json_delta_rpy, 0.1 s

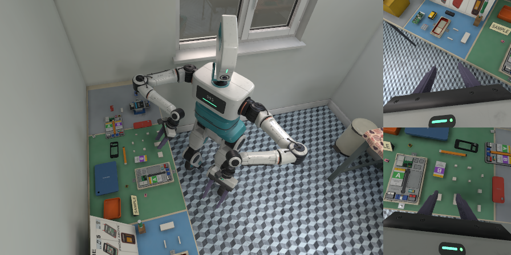R 424 -146 903, 39 -26 -89, -55 -83 0, 58. L 526 337 984, 50 3 -86, 7 -100 1, 70. Base. Camera 985 537 2122, -50 -39 -77, -66 75 5

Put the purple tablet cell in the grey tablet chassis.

{"base": {"forward": 18.9, "left": 0.1, "turn_left": -0.4}}
